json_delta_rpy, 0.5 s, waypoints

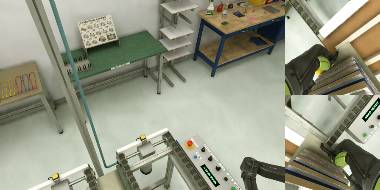R 504 -179 1079, 0 72 -70, 3 -70 -72, 0, tips 17 46 122, 22 53 126, 7 46 123, -13 49 122, -28 60 110. L 528 185 1081, 1 -71 -70, -1 -70 71, 0, tips 16 -48 122, 21 -55 126, 6 -48 123, -14 -52 123, -28 -63 110. Base. Camera 1113 -204 2442, -29 -62 -73, -90 44 -1

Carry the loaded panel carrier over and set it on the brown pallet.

{"right": {"position": {"x": 2.1, "y": 3.2, "z": 7.2}, "rotation": {"roll": -0.5, "pitch": 0.5, "yaw": -0.2}, "thumb": {"thumb_x": 4.1, "thumb_y": 34.9, "thumb_z": -22.6}, "index": {"index_x": -4.1, "index_y": -26.6, "index_z": -14.2}, "middle": {"middle_x": -2.1, "middle_y": -7.1, "middle_z": -3.9}, "ring": {"ring_x": 1.7, "ring_y": -8.2, "ring_z": -3.1}, "little": {"little_x": 0.6, "little_y": -7.4, "little_z": -1.5}}, "left": {"position": {"x": 2.2, "y": 7.9, "z": 6.7}, "rotation": {"roll": 0.1, "pitch": 0.6, "yaw": 0.4}, "thumb": {"thumb_x": 5.8, "thumb_y": -36.0, "thumb_z": -24.6}, "index": {"index_x": -2.3, "index_y": 24.6, "index_z": -12.8}, "middle": {"middle_x": -0.5, "middle_y": 8.6, "middle_z": -4.9}, "ring": {"ring_x": 2.0, "ring_y": 10.0, "ring_z": -4.4}, "little": {"little_x": 1.2, "little_y": 5.3, "little_z": -1.4}}, "base": {"forward": 65.1, "left": 54.3, "turn_left": 0.4}}
